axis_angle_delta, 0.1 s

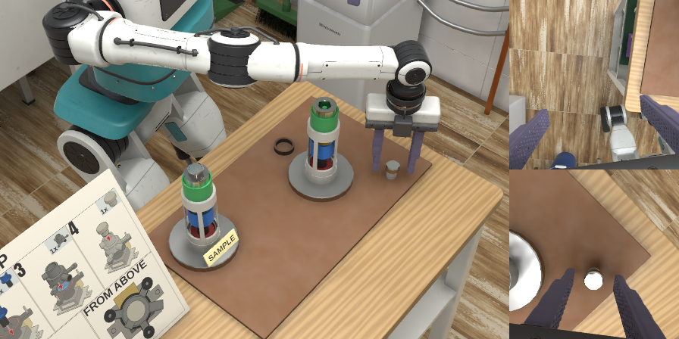R 613 -50 43, 0 0 -100, 93 37 0, 55. L 430 220 242, 0 0 -100, 0 -100 0, 128. Base. Camera 864 -1067 1191, -32 58 -75, 89 46 -2

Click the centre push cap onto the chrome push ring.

right gripper: 1.5
left position: 0.0 0.0 0.0
base: 0.0 0.0 0.0
